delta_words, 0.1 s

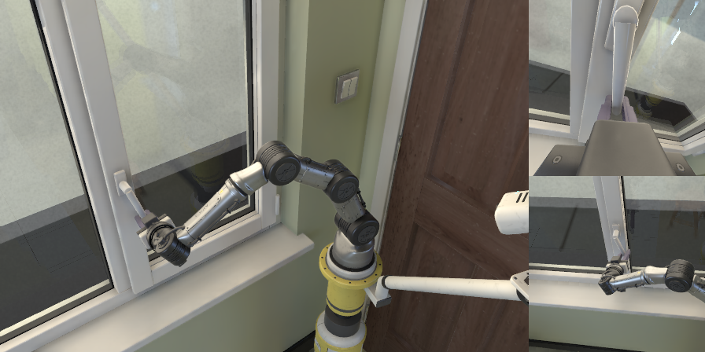R -312 851 954, -48 33 81, 79 -24 56, 17. Camera 1908, 0 60 80, 100 0 0

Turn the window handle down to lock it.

R left 25 down 3 near 15 tipnear 7 ccw 2 tipleft 9 close 17
